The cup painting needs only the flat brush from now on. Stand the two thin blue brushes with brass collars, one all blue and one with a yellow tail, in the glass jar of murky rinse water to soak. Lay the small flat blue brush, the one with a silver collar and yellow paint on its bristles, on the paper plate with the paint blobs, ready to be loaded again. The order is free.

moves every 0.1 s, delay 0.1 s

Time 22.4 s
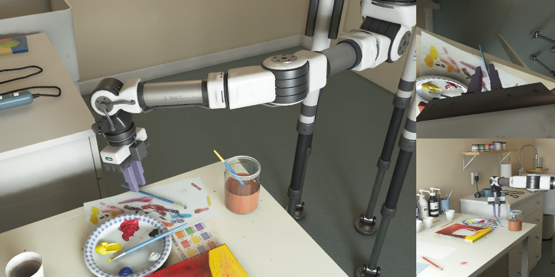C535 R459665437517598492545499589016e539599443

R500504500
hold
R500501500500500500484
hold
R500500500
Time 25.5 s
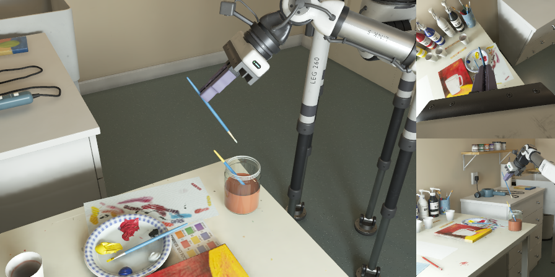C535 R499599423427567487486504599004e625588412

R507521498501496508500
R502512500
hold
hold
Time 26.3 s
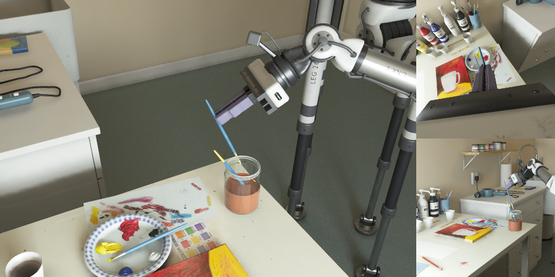C535 R504611422420558483480500598004e635601413

R513540499
R514540500
R512537500
R509529500
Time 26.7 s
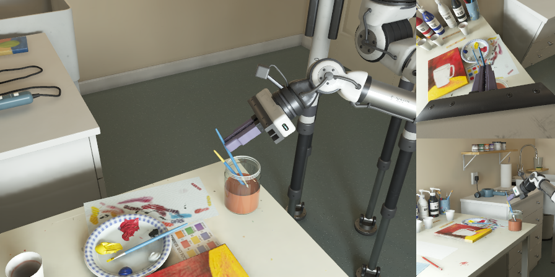C535 R509627421420557483480500598004e642613417

R507521500
R504516500
R502512500500500500515
R501506500
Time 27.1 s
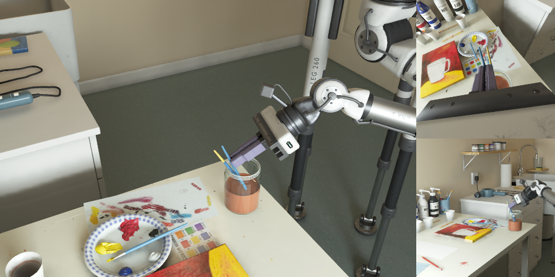C535 R512636422420557483480500598004e646620420

hold
hold
hold
hold
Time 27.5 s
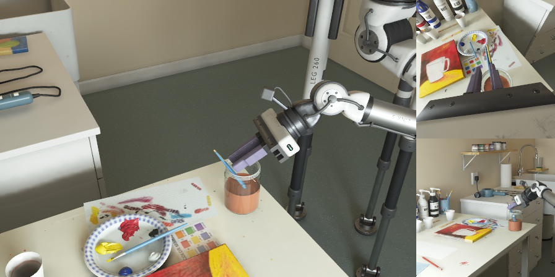C535 R512637421420557483480500598019e647621420

R509493502e509492503
R518484504e518485506
R525474505
R527468506500500500540
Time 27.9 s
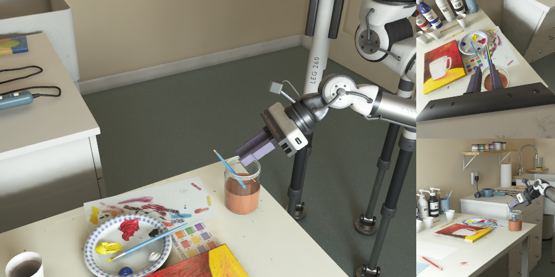C535 R517633423420557483480500598019e651618422

R524465505500500499540
R520466505500500499540
R513471503500501500540
R507477501500500500540
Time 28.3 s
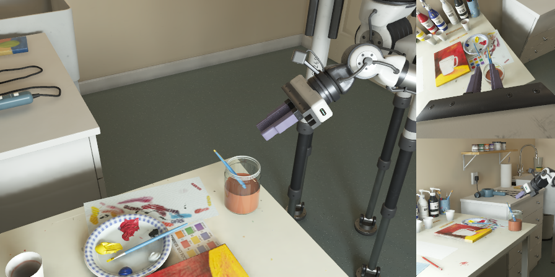C535 R527618425420558483480501598024e660609425

R503488500500500500540
R500496500500500500534
hold
R500500500
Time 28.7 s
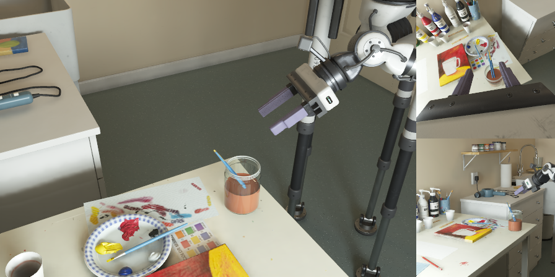C535 R528613425420558483480501598059e661605426

hold
hold
hold
hold
